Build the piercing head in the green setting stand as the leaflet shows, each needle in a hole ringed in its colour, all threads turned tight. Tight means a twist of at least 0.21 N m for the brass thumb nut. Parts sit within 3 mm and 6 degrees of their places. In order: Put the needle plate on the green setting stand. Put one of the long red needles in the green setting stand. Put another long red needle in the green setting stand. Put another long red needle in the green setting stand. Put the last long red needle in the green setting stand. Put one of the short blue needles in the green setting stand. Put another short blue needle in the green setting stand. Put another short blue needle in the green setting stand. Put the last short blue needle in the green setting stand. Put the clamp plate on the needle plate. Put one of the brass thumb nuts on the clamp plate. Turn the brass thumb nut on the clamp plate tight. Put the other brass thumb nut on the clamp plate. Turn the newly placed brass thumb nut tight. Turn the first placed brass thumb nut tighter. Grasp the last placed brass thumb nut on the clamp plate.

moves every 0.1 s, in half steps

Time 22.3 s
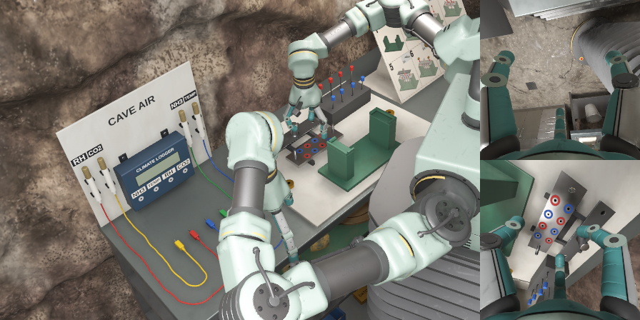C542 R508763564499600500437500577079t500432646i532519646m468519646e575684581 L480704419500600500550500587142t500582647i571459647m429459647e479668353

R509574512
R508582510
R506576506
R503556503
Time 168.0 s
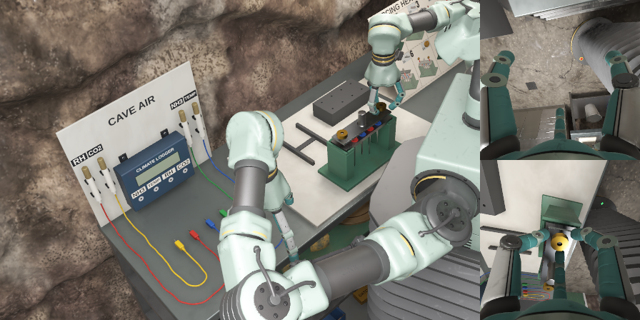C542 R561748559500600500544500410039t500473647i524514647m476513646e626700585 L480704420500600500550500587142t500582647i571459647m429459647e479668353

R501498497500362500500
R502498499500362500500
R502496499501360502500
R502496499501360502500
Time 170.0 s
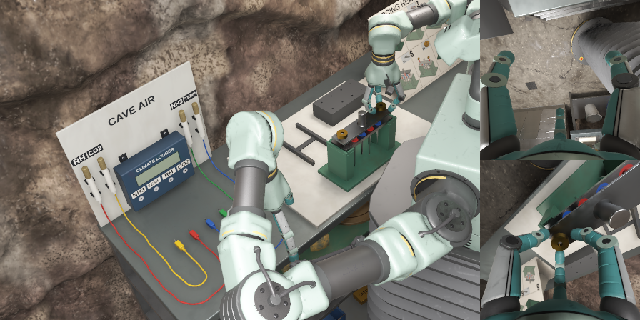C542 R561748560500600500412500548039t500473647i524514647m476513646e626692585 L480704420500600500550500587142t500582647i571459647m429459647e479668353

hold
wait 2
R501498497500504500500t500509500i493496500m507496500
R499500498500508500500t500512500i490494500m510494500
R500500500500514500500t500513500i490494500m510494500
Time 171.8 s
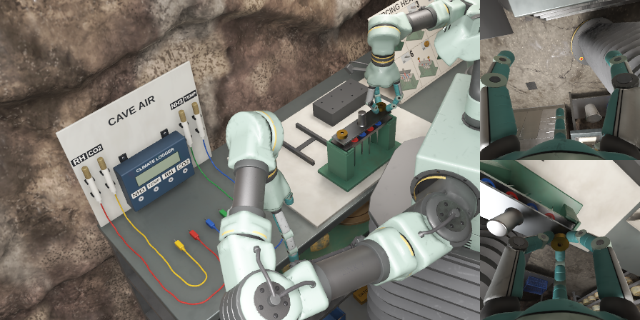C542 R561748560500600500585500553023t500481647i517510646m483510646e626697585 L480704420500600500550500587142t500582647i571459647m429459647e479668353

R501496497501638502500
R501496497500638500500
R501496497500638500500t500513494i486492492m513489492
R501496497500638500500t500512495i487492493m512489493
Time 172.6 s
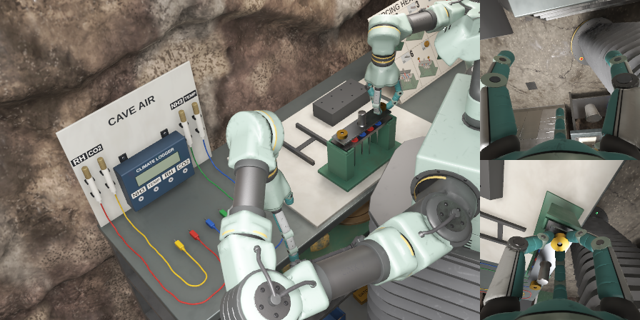C542 R561748560500600500546500411023t500481647i517510646m483510646e625700585 L480704420500600500550500587142t500582647i571459647m429459647e479668353

R499496498500638500500t500512494m512489493
R499496498501638502500
R502496499501638502500t500514494i485492492m514488492
R502496499500638500500t500515492i483491490m515487490e496508499
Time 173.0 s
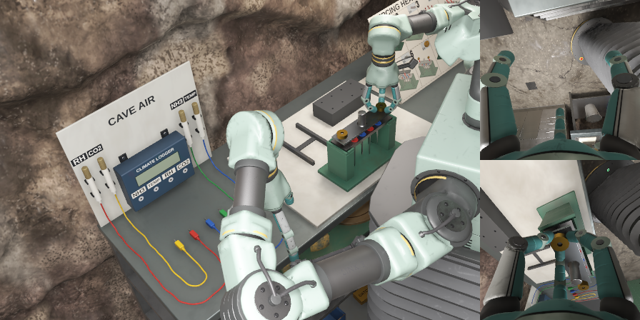C542 R561749560499600500466500406023t500481647i517510646m483510646e625702585 L480704420500600500550500587142t500582647i571459647m429459647e479668353

R502496499500638500500t500517492i481489489m517485489
R499496498500638500500t500514493i485491491m515487491
R499496498500638500500t500512495i488492494m511489493
R502496499498638501500t500513494i486491492m513488492
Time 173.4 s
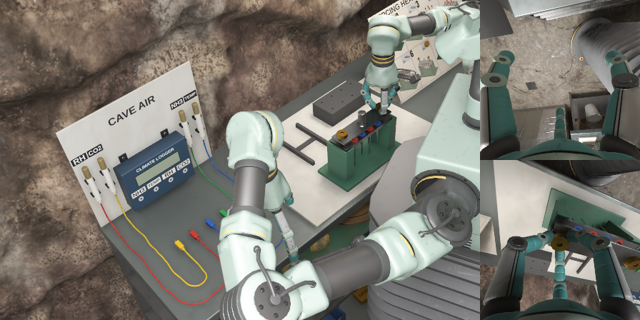C542 R561749560500600500408500462023t500480647i517510646m483510646e624704584 L480704420500600500550500587142t500582647i571459647m429459647e479668353

R502496499498630501500t500515493i484491491m515487490
R502496499500592500500t500512494i488493493m511489493
Rt500513494i487492493m512488492
Ri488493493m511489493
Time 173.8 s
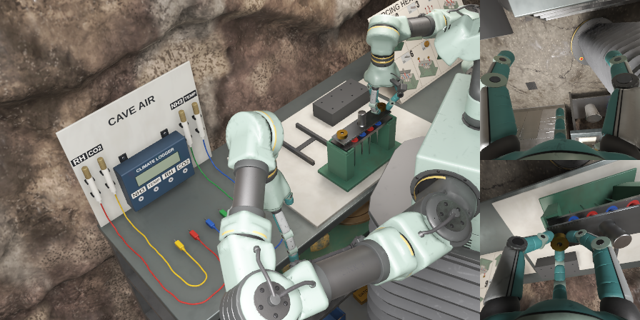C542 R561749560500600500401500511023t500480647i517510646m483509646e624707584 L480704420500600500550500587142t500582647i571459647m429459647e479668353

R502494499501502502500
hold
hold
R502496499500496500500t500510496i491494495m508492495
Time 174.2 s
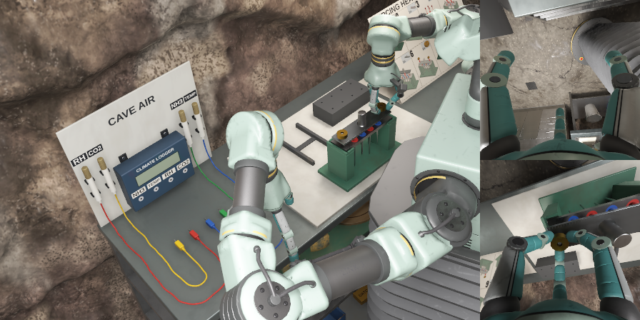C542 R561749560500600500401500512024t500480647i517510646m483509646e624707584 L480704420500600500550500587142t500582647i571459647m429459647e479668353

R502496499500486500500t500503499i497498499m503497499
R502496499500446500500t500499500i501500500m499500500
R502496499500406500500t500498500i502501500m498501500
R502496499500374500500t500497500i503501500m497502500
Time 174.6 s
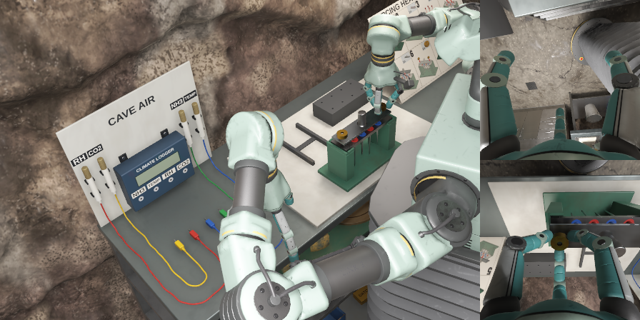C542 R561748560500600500403500476028t500478647i519511647m481510646e624706584 L480704420500600500550500587142t500582647i571459647m429459647e479668353

R501496497500364500500t500496500i503501500m496503500
R501498497500362500500t500494499i504502500m496503500
R503498497502360499500t500496500
R504498499502360499500m498502500
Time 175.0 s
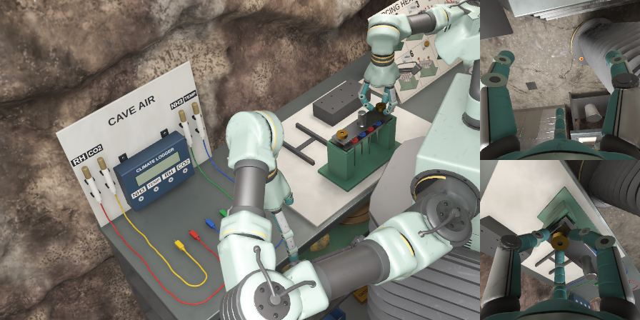C542 R560748560500600500452500412038t500472647i523513646m477513646e625703585 L480704420500600500550500587142t500582647i571459647m429459647e479668353

R504498499500360500500
R501498497500362500500i501501500
R501498497500362500500
R501498497500362500500
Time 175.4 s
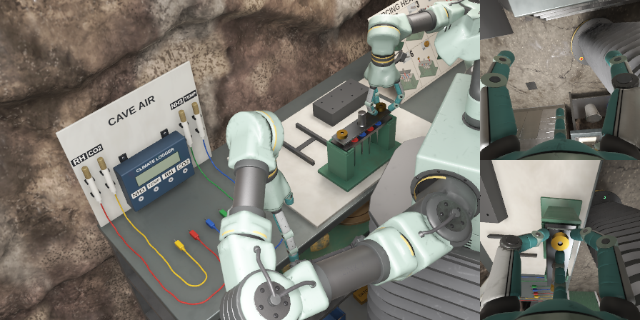C542 R561748560500600500533500406039t500472647i524514647m476514647e625700585 L480704420500600500550500587142t500582647i571459647m429459647e479668353

R502498499500362500500
R502498499501362502500
R502498499501360502500
R501498497500360500500
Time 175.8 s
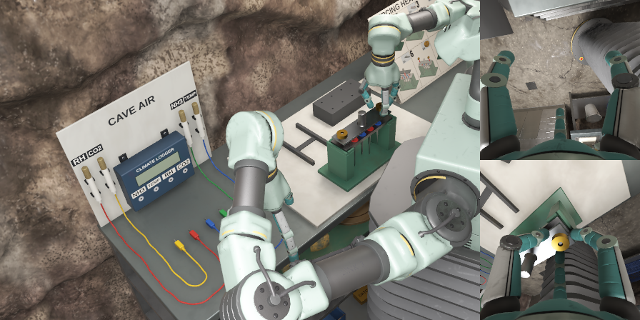C542 R561748560499600500592501461039t500472647i524514647m476514647e626698585 L480704420500600500550500587142t500582647i571459647m429459647e479668353

R502496499502360499500
R502496499502362499500
R502496499500362500500
R501498497500362500500
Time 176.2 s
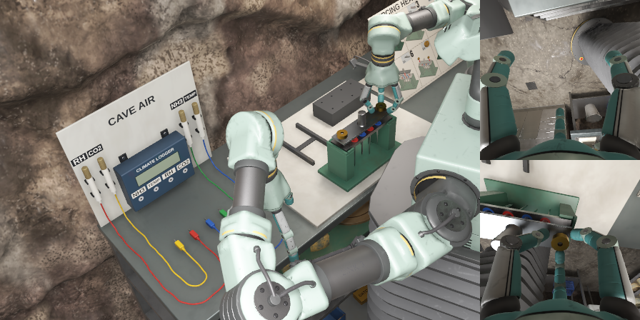C542 R560748560500600500591500542039t500472647i524514647m476514647e626697585 L480704420500600500550500587142t500582647i571459647m429459647e479668353

R501498497500362500500
R502498499500360500500
R504498499500360500500
R502498499500360500500
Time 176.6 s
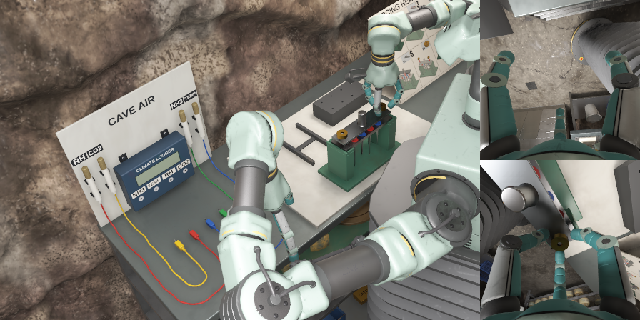C542 R561748560500600500529500596039t500472647i524514647m476514647e626695585 L480704420500600500550500587142t500582647i571459647m429459647e479668353

R501498497500362500500
R501496497500362500500
R502498499500362500500
R502498499500360500500
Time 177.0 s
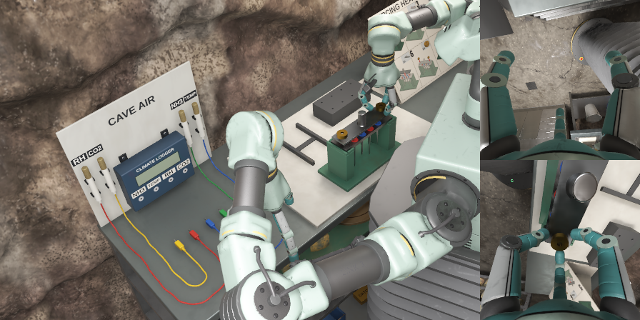C542 R561748560500600500449500586039t500472647i524514647m476514647e626694585 L480704420500600500550500587142t500582647i571459647m429459647e479668353

R502498499500368500500e498486501 Le499500503
R501496497500408500500
R502496499501452502500
hold
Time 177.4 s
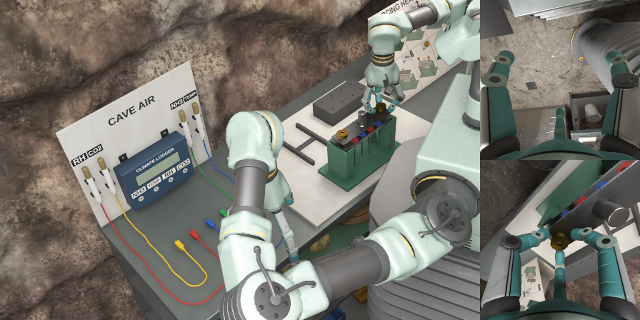C542 R560748560499600500413500550039t500472647i524514647m476514647e626692585 L480704420500600500550500587142t500582647i571459647m429459647e479668353

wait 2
R501498497
hold
R501500497500502500500t500509500i493496500m507496500
R501500497500506500500t500513500i490494500m510494500
R501500497500512500500t500513499i490494500m510494500
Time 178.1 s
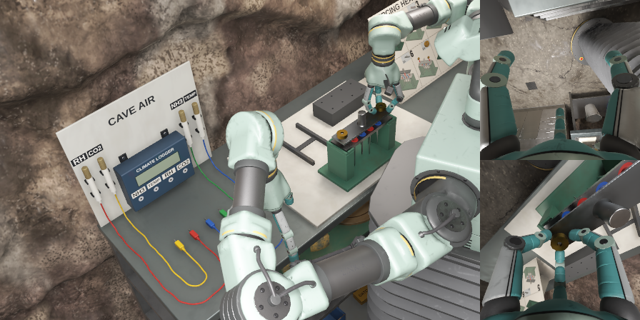C542 R561748560499600500414500550028t500479647i519511647m480511647e627692585 L480704420500600500550500587142t500582647i571459647m429459647e479668353

R502500499500518500500t500504499i492495500m508496500
R500500500500542500500t500507496i493496496m507496496
R500500500500580500500t500513492i485492490m515491490
R502500499500614500500t500518490i480490486m519488486
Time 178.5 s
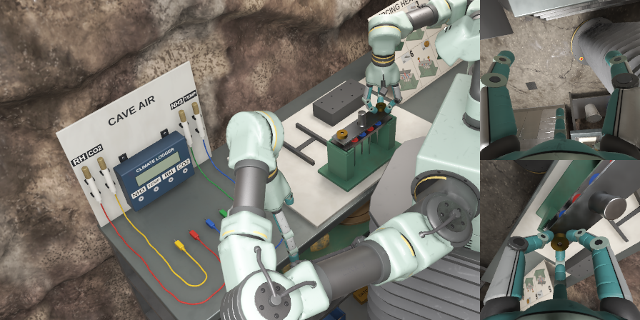C542 R561749559500600500427500569024t500480647i517509647m483510647e626693585 L480704420500600500550500587142t500582647i571459647m429459647e479668353

R502498499500632500500m519488488
R502496499500636500500t500516492i481491489m518488489
R502496499500638500500
R502496499500638500500i481492489m517487489
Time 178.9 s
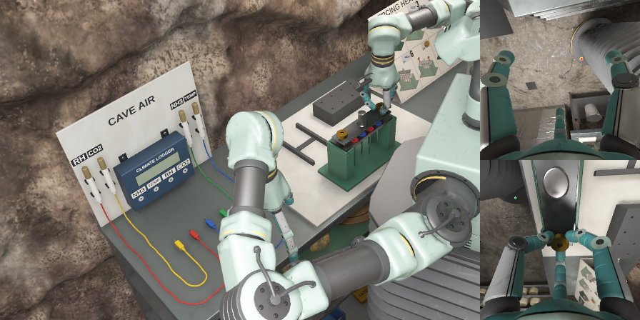C542 R561749560500600500499500600023t500481646i517509646m484511646e626695585 L480704420500600500550500587142t500582647i571459647m429459647e479668353

R502496499500638500500
R502496499501638502500
R501496497501638502500
R501496497500638500500
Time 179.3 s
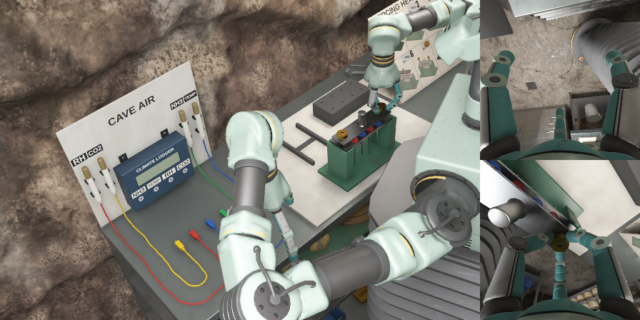C542 R560749560500600500573500569023t500481646i517509646m483510646e626696585 L480704420500600500550500587142t500582647i571459647m429459647e479668353

R501496497500638500500
R501496497500638500500
R501496497500638500500e496502501
R501496497500638500500
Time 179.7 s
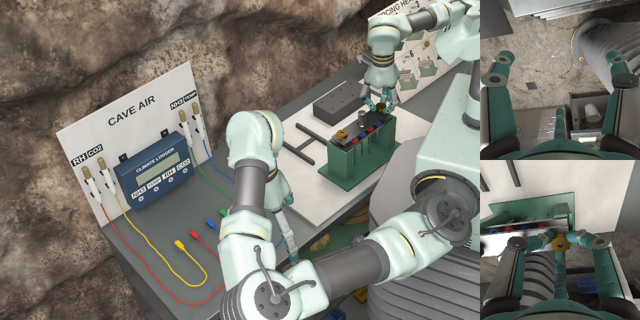C542 R561749560500600500600500493023t500481646i517509646m483511646e626698585 L480704420500600500550500587142t500582647i571459647m429459647e479668353

R501496497500638500500
R501496497500638500500
R501496497500638500500t500515493i480492489m517486489
R501496497500638500500
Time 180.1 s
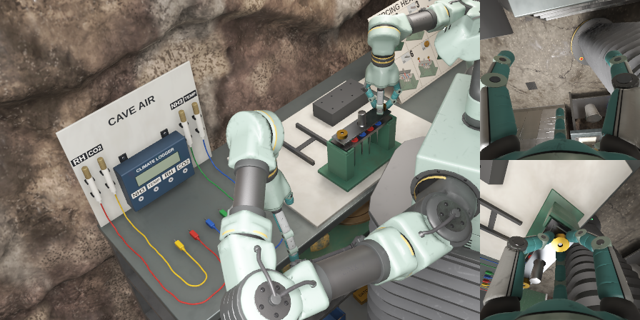C542 R561749560500600500562500422023t500481646i517509646m483511646e626699585 L480704420500600500550500587142t500582647i571459647m429459647e479668353

R501496496500638500500
R501496496500638500500
R501496496500638500500
R499496498500638500500
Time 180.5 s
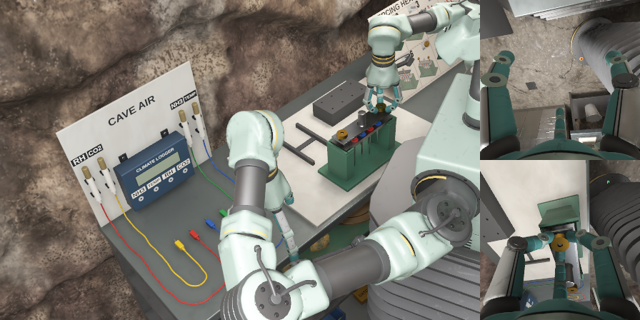C542 R561749560500600500484500401023t500481646i517509646m483510646e625701585 L481704420500600500550500587142t500582647i571459647m429459647e479668353

R499496498500638500500
R499496498500638500500
R499496498500638500500
R499496498500638500500
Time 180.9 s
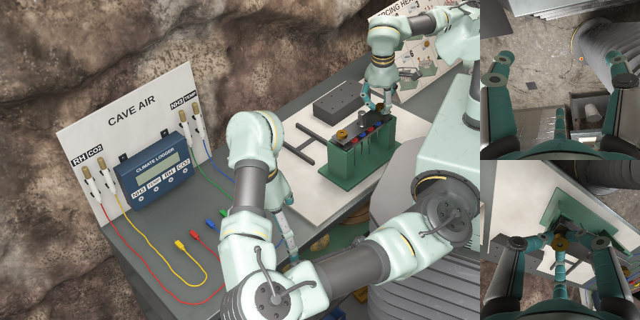C542 R561749559500600500417500445023t500481646i517509646m483510646e625704585 L480704420500600500550500587142t500582647i571459647m429459647e479668353

R500496500501638502500
R500496500501614502500
R502496499500570500500i480493490m516485489
Rt500517492i478494489
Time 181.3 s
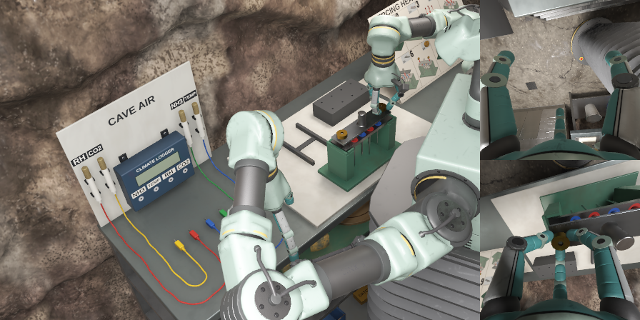C542 R561749560500600501400500510024t500479647i520509646m486509645e624707584 L481704420500600500550500587142t500582647i571459647m429459647e479668353

Rm512488491
hold
Ri480488489m513495493
Ri481485489m514498493
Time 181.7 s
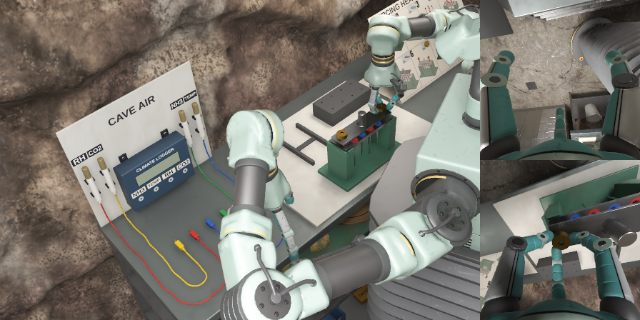C542 R561749560500600500401500513023t500480647i516514646m484502644e624707584 L481704420500600500550500587142t500582647i571459647m429459647e479668353

Ri482484489m514499494
R498496494501500502500t500509496i491491495m507499497
R498496494501496502500t500501500i499500500m500499500
R500496494501470502500t500499500i501501500m499500500
R500496494500428500500t500497500i502502500m498502500
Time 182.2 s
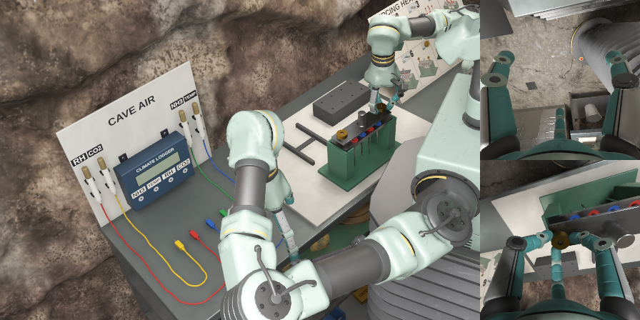C542 R561749560500600500400500504026t500478647i517515646m482502645e624707584 L481704420500600500550500587142t500582647i571459647m429459647e479668353

R501496496500392500500t500496500i504502500m497503500
R501498497500372500500t500494499i506502500m496507500
R501498497500368500500i504499501m495508501
R502498499500368500500i503498500m496508501
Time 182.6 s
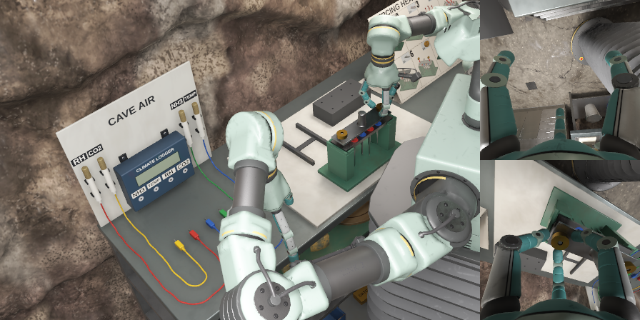C542 R560749559500600500424500435037t500472646i522516646m477509645e625704584 L480704420500600500550500587142t500582647i571459647m429459647e479668353

R502498499500368500500i502498500m498505501
R502498499500368500500m499503501
R503498497502368499500t500501500i501499500m500502501
R501496497502368499500
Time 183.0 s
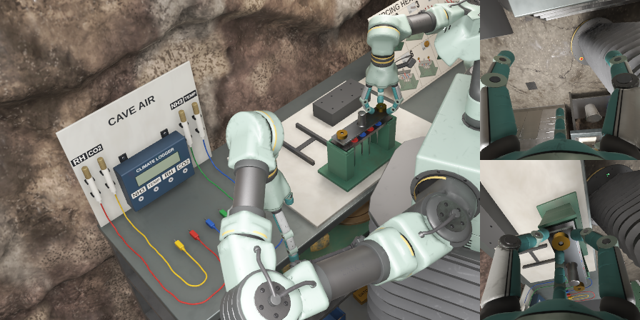C542 R560749559500600500493500400039t500472646i523514646m476513646e625702585 L480704420500600500550500587142t500582647i571459647m429459647e479668353

R502498499500368500500
R502498499500368500500
R504498499500368500500
R504498499501368502500
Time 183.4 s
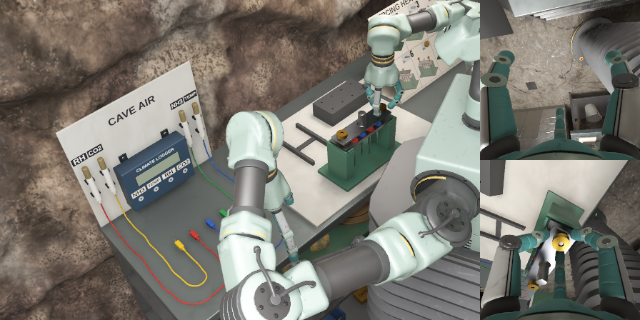C542 R561749560500600500566500425039t500473646i524514646m476514647e625700585 L480704420500600500550500587142t500582647i571459647m429459647e479668353

R502498499500368500500
R501498497500368500500
R501498497502368499500
R501498497500368500500
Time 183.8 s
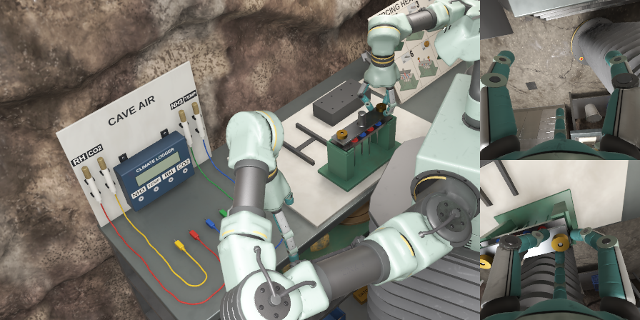C542 R561749559500600500600500495039t500473646i524514646m476513647e626698585 L480704420500600500550500587142t500582647i571459647m429459647e479668353

R502498499500392500500
R502498499500434500500
hold
hold
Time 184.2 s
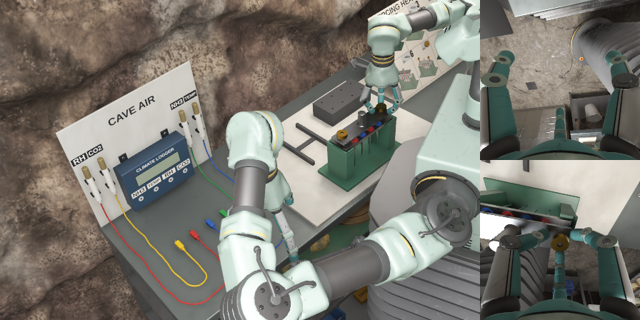C542 R561749559500600500594500533039t500473646i524514646m476514647e626697585 L480704420500600500550500587142t500582647i571459647m429459647e479668353

hold
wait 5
R504500499501504502500t500508500i494496500
R506500498501508502500t500511501i490494501
R506500498500514500500t500511500i490494500
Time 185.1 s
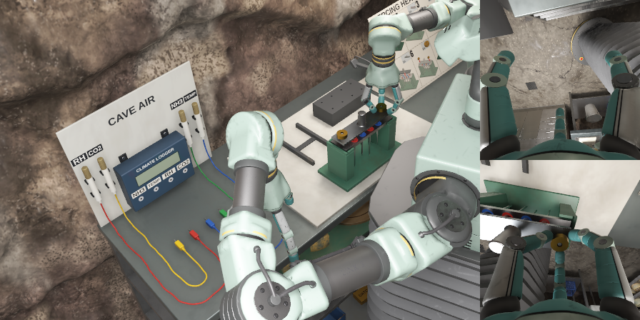C542 R561749560499600500595501530032t500479647i520512648m476514647e626697585 L480704420500600500550500587142t500582647i571459647m429459647e479668353

R504500499500524500500i499499499m502499500
R504502499499560498500t500509494i488492492m514492494
R504502499500598500500t500518489i476485483m525485486e494502500
R506502498499624498500t500524484i470481477m531482479
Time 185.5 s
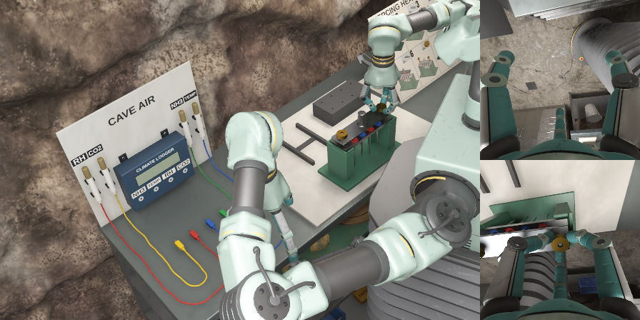C542 R561749560500600500600501492023t500482645i517509645m482510644e626698585 L480704420500600500550500587142t500582647i571459647m429459647e479668353

R506498498500626500500t500520488i474485482m523486485
R506498498500590500500t500519490i476488485m522487487
R504498499500548500500t500521488i473487483m524485485
Rt500522487i472486481m525485483
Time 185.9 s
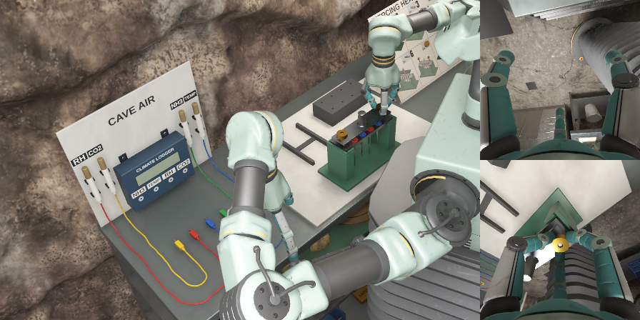C542 R561749560500600501584501445022t500482645i516509645m482510644e626698585 L480704420500600500550500587142t500582647i571459647m429459647e479668353

R503498497
hold
R503498497500508500500
R503498497500546500500
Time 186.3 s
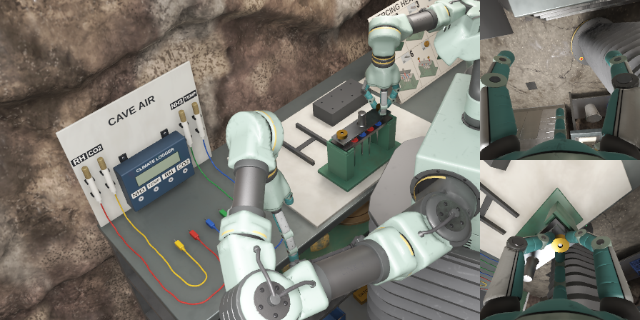C542 R561749560500600500582501442022t500483645i516509645m482510644e626698585 L480704420500600500550500587142t500582647i571459647m429459647e479668353

R503498497500590500500
R503498497498624501500
R503496497498628501500
R503496497500592500500i473487482m525484483
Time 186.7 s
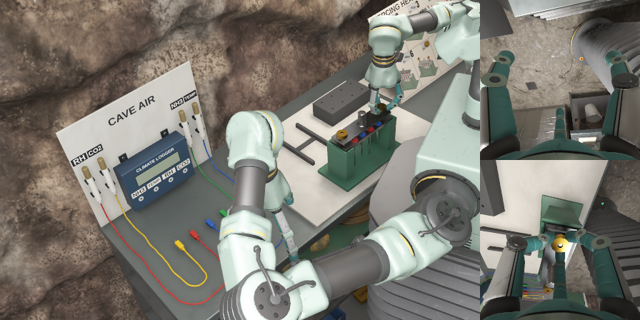C542 R561749560499600500527500404022t500483645i517508645m483511644e626700585 L480704420500600500550500587142t500582647i571459647m429459647e479668353

R501496497500548500500
hold
hold
Ri472487482m525482482
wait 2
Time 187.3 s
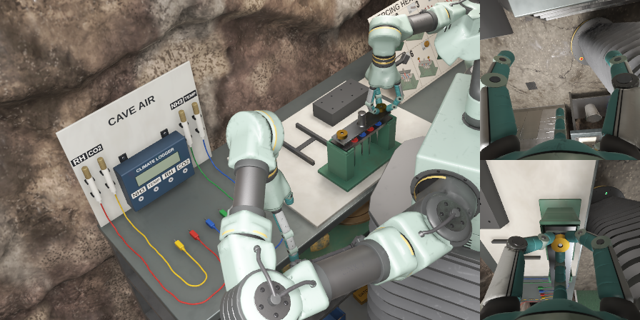C542 R561749560500600500515500401022t500482645i517508645m483510644e626701585 L480704420500600500550500587142t500582647i571459647m429459647e479668353

hold
R501496496
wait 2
R501496497500538500500i472488482m524482482
R501496496500576500500
R501496496500606500500
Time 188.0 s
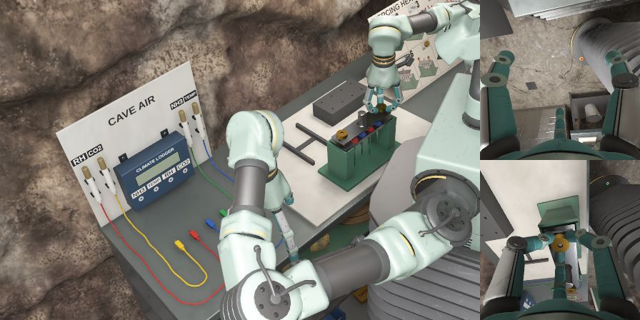C542 R561749559500600500489500401022t500482645i517508645m483510644e626701585 L480704420500600500550500587142t500582647i571459647m429459647e479668353

R501496497500608500500
R501496497500578500500i471490482m524481482
hold
Ri469492482m522478482
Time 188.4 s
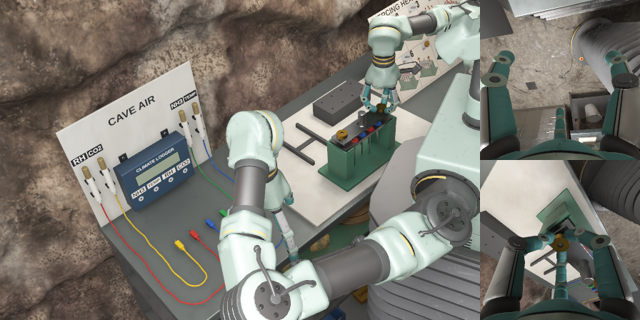C542 R561749559500600500450500414022t500482645i518505645m484512644e625703585 L480704420500600500550500587142t500582647i571459647m429459647e479668353

hold
Rt501522487i469494482m521477482
Rt501517491i477492487m519485487
R501494497t500506498i491498497m506493497
R501492497t500499500i501500500m499500500
R501492497t500498500i501501500m498501500
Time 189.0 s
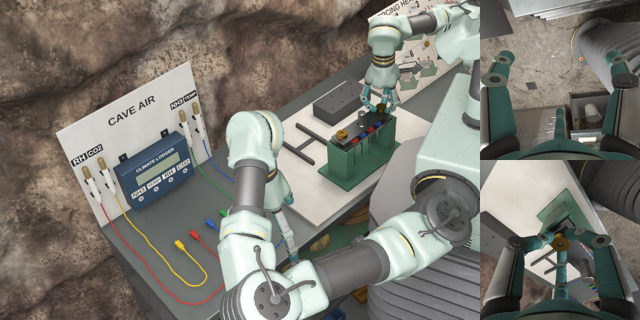C542 R561749559500600500450500414026t500480646i520506646m483513645e625703585 L480704420500600500550500587142t500582647i571459647m429459647e479668353

R501490497t500497500i502502500m497501500
R501482497t500497500i502502500m497501500
R501472497500496500500t500493500i504506500m494502501
R501460497500470500500i503506501m495501502
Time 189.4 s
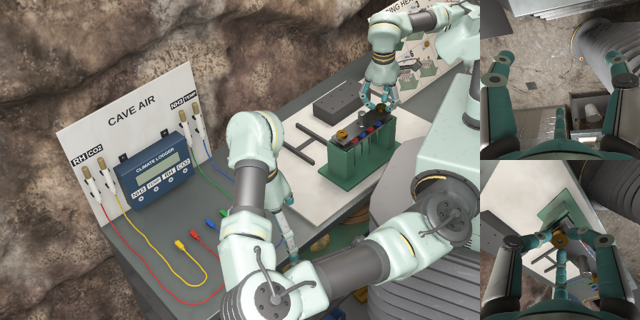C542 R561746559500600500450500413035t500475646i523510646m479515645e625702585 L480704420500600500550500587142t500582647i571459647m429459647e479668353

R501452497500440500500t500495501m496500502
R496450495500406500500i501503501m497499501
R490452489500384500500
R478462480500372500500t500499500
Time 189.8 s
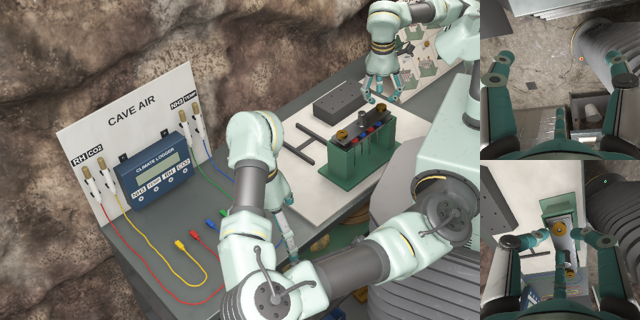C542 R560738558500600500504500400041t500472647i524513647m476514646e622698585 L480704420500600500550500587142t500582647i571459647m429459647e479668353

R469474473500370500500i501501500
R464486466500370500500
R462494465500368500500
R462496465501368502500
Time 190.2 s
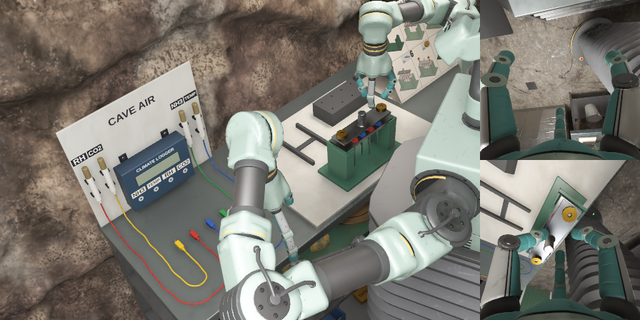C542 R553735553500600500574500433042t500471646i525514647m475514646e613695587 L480704420500600500550500587142t500582647i571459647m429459647e479668353

R462498465501368502500
R462498465501370502500
R460498466500370500500
R460498466500370500500
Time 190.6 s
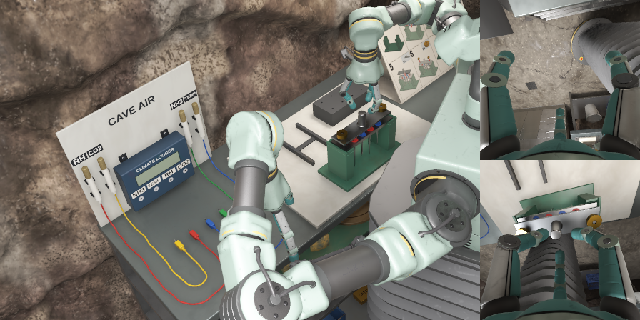C542 R546735547500600500600500505042t500471646i525514647m475514646e603692587 L480704420500600500550500587142t500582647i571459647m429459647e479668353

R460496466500368500500
R462496467501368502500
R462496467500368500500
R462498467500370500500
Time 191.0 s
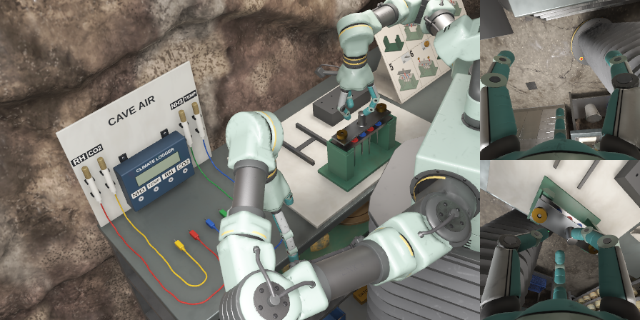C542 R539735541500600500566500575042t500471646i525514647m475514646e593688586 L480704420500600500550500587142t500582647i571459647m429459647e479668353

R462498465500370500500
R462502467501370502500
R465506468500368500500
R472520476500368500500
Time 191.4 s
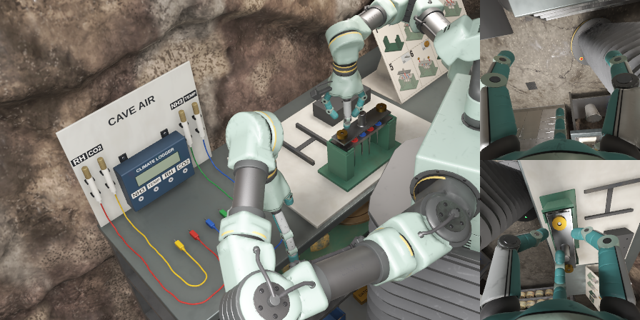C542 R532736536500600501493499600042t500471646i525514647m475514646e584684584 L480704419500600500550500587142t500582647i571459647m429459647e479668353

R481532483500372500500
R493544492500384500500
R499548498500400500500
R504544501500436500500
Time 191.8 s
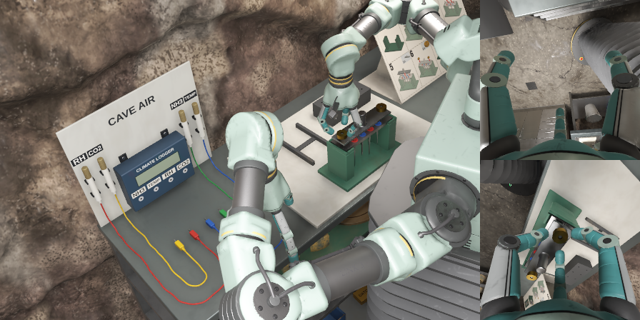C542 R530744534500600501432500573042t500471646i525514647m475514646e580683583 L480704419500600500550500587142t500582647i571459647m429459647e479668353

R504536501498468501500
R504522499
hold
R502500499
